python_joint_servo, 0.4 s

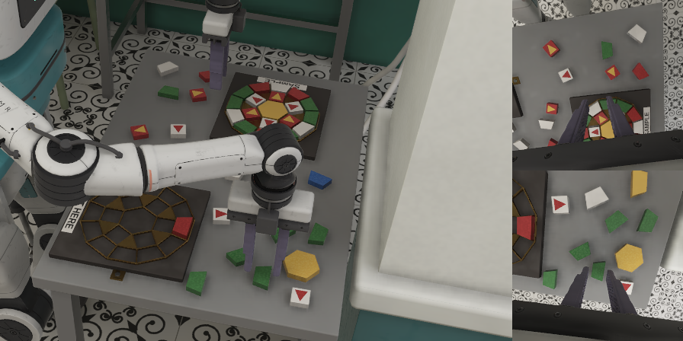R joints 78 30 -80 60 -101 88 -62, 593 -252 889, 0 0 -100, 100 2 0, 37. L joints 104 40 -108 110 97 -78 67, 424 165 951, 0 0 -100, 0 100 0, 37. Torso joints 393. Base. Camera 655 -1115 1896, -8 73 -68, 98 18 8
right.servo_j([1.356, 0.530, -1.395, 1.051, -1.762, 1.534, -1.087])
right.gripper.move(0.037)
left.servo_j([1.810, 0.706, -1.888, 1.925, 1.687, -1.360, 1.177])
left.gripper.move(0.037)
torso.move(0.393)
base.move(0.000, 0.000, 0.000)

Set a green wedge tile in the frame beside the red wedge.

right.servo_j([1.332, 0.521, -1.403, 1.035, -1.773, 1.503, -1.091])
left.servo_j([1.810, 0.707, -1.888, 1.925, 1.687, -1.360, 1.177])
